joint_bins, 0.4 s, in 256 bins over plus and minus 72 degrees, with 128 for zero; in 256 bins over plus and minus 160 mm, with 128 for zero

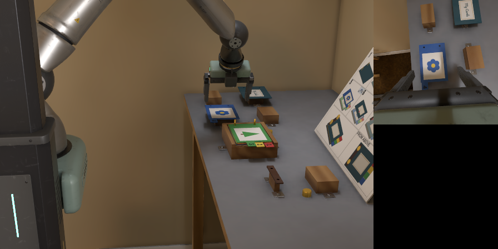R joints 63 40 -1 96 39 38 89, 381 -498 92, 43 -2 -90, -5 -100 0, 110. Torso joints 463. Base. Camera -1010 -226 535, 93 -10 -35, -11 -99 0

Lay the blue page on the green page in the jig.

124 134 129 124 129 125 130 255 128 128 128 128
